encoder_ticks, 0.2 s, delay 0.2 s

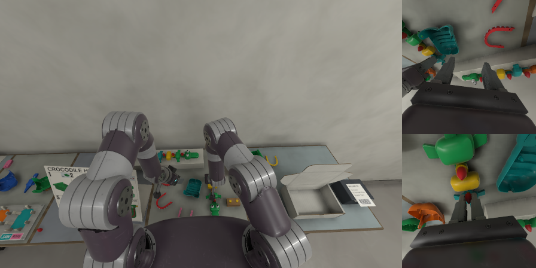R joints -22 61 18 114 15 -36 9, 408 -82 42, 41 1 -91, 0 100 1, 15. L joints -5 24 47 112 -26 -28 -4, 385 114 131, 35 -24 -91, 57 82 1, 63. Torso joints 799. Base. Head -2 49. Camera 20 -2 892, 65 -3 -76, -4 -100 0
1794,2738,2248,3348,2216,1637,2147,15,1988,2322,2581,3325,1754,1729,2001,63,799,0,0,2048,2023,2608

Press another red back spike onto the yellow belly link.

1795,2756,2251,3331,2214,1634,2149,0,1988,2323,2580,3324,1754,1729,2001,63,799,0,0,2048,2023,2608
